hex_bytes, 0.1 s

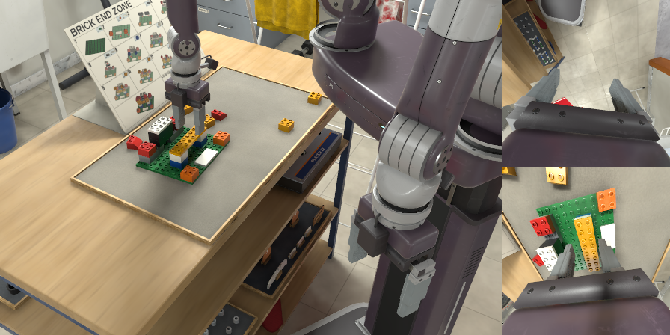R -141 743 1092, 0 100 1, 89 0 -46, 46. L 185 573 478, 0 100 0, 49 0 -87, 94. Base. Camera 832, 1 62 78, 100 -1 0

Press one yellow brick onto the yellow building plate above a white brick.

9187C981B8057F28AB838800800800800800800000800800800
